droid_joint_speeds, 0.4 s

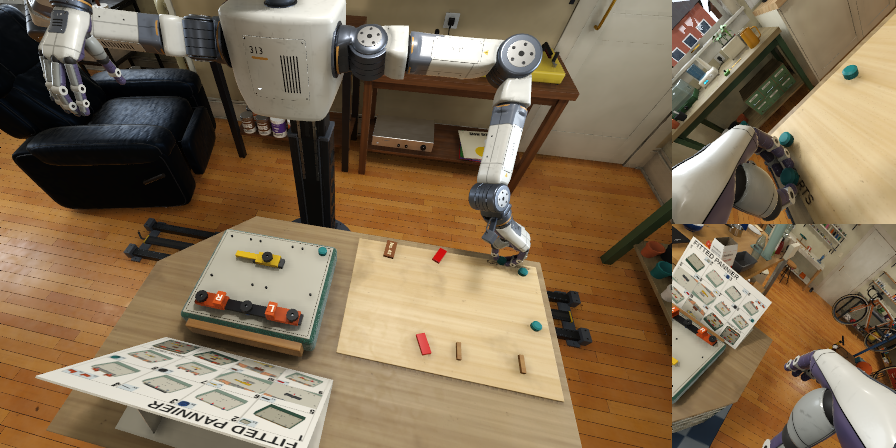R joints 113 69 -67 128 -88 101 -122, 408 -266 451, 0 0 -100, 100 0 0, 96, tips 15 -12 123, 21 106 124, 4 106 125, -13 107 122, -28 104 102. L joints 65 95 -106 98 39 -56 114, 333 668 22, 0 1 -100, -17 -99 -1, 15, tips 14 -34 123, 24 -65 125, 6 -63 124, -10 -40 63, -21 -39 57. Torso joints 786. Base. Camera 889 315 772, -61 -13 -78, -21 98 -1

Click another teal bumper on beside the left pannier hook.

[0.00, 0.00, 0.00, 0.00, 0.00, 0.00, 0.00, 0.00, 0.000, 0.000, 0.000, 0.000, 0.000, 0.000, 0.000, 0.000, 0.000, 0.000, 0.000, 0.000, 0.000, 0.000, 0.000, 0.12, 0.20, 0.18, 0.19, 0.14, -0.20, -0.27, 1.00, 0.001, -0.003, -0.002, 0.000, 0.000, 0.000, 0.000, 0.000, 0.000, 0.000, 0.000, -0.007, 0.001, -0.003, -0.005, 0.000, 0.000, 0.000, 0.000]
